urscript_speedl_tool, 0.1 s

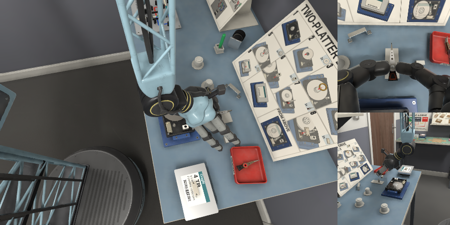R 162 575 227, 69 72 11, 16 0 -99, 8, tips 0 -19 158, 30 106 170, 0 13 160, -30 109 169. Camera 658, -1 93 37, 100 1 0

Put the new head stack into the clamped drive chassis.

speedl(in_tool([-0.160, -0.005, -0.173, 0.16, -0.01, -0.18]), a=5)
rq_move(255)
set_thumb([0.000, 0.000, 0.000])
set_index([0.000, 0.000, 0.000])
set_middle([0.000, 0.000, 0.000])
set_ring([0.000, 0.000, 0.000])
